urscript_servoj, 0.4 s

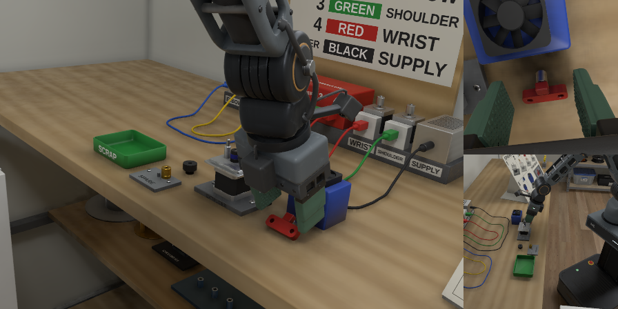R joints 24 27 110 -7 24 19, 506 -211 917, 28 -18 -94, -59 -81 -2, 58. Torso joints 486. Camera -60 -227 1193, 92 15 -36, 18 -98 7
servoj([0.4218, 0.4640, 1.9201, -0.1280, 0.4184, 0.3244])
rq_move(97)
set_torso([0.486])

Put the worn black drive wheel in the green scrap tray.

servoj([0.3969, 0.3998, 1.8036, -0.0754, 0.6845, 0.7233])
rq_move(184)
